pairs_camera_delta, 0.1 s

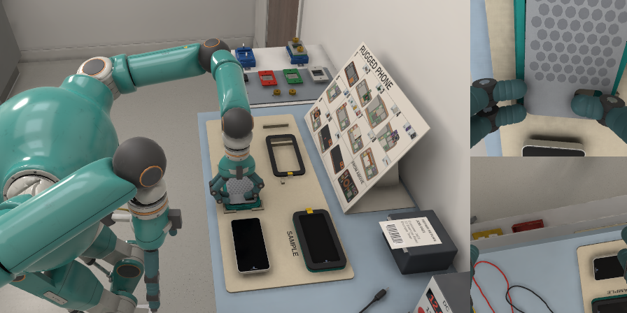R -129 185 736, 1 75 66, 1 -66 75, 126, tips 0 -75 146, 12 74 147, -12 74 147. L 4 111 1101, -1 80 60, 99 -9 13, 36, tips 0 27 129, 12 -25 131, -12 -26 130. Base. Camera 834, -1 -75 -66

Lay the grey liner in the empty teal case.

R: position x=+0 y=+0 z=+0 | L: position x=+0 y=+1 z=+4 rotation rx=-0.1 ry=+0.2 rz=-0.3 grip=-14 thumb thumb_x=+0 thumb_y=-3 thumb_z=-1 index index_x=+0 index_y=+2 index_z=-1 middle middle_x=+0 middle_y=+3 middle_z=-1 | base forward=+0 left=+0 turn_left=+0.0
